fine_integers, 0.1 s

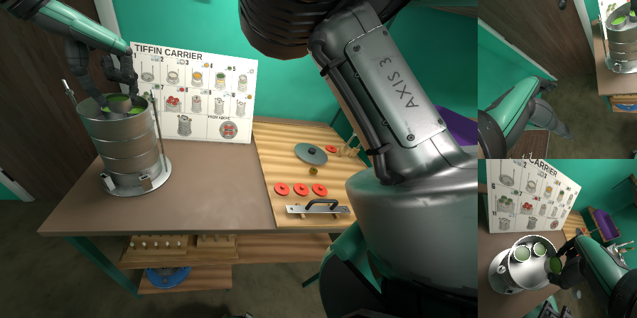R 570 -59 234, -9 -2 -100, 24 -97 0, 22, tips 15 21 124, 15 71 125, 7 45 63, -10 43 56, -22 42 51. L 458 244 247, 0 0 -100, -100 0 0, 96, tips 15 12 123, 21 -106 124, 4 -106 125, -13 -107 122, -28 -104 102. Base. Head -35 29. Camera 185 -52 393, 56 -50 -66, -56 -82 15
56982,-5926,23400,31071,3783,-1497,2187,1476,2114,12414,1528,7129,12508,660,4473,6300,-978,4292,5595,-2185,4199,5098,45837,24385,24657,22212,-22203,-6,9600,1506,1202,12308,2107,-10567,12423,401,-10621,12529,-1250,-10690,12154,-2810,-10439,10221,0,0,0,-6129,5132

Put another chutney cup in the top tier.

56873,-6164,20640,31066,3791,-1524,689,1587,3221,12209,1644,6070,12302,660,4423,6365,-994,4276,5585,-2134,4159,5127,45826,24366,24661,22215,-22206,-5,9600,1506,1202,12308,2107,-10567,12423,401,-10621,12529,-1250,-10690,12154,-2810,-10439,10221,-13,0,1,-6108,5128
